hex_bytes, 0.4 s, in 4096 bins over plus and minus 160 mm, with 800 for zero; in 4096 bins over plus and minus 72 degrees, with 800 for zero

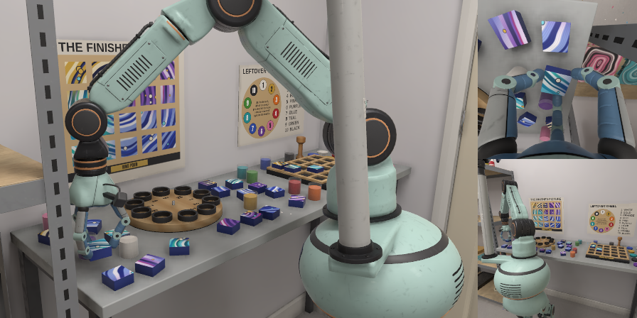R -277 383 779, 0 100 0, -93 0 -36, 48, tips 0 -31 146, 29 17 147, -28 16 147. Base. Camera 1297, 1 25 97, 100 -2 0

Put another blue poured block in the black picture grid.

62846471E8037FB9C5C3B800800800800800800800800800800800800
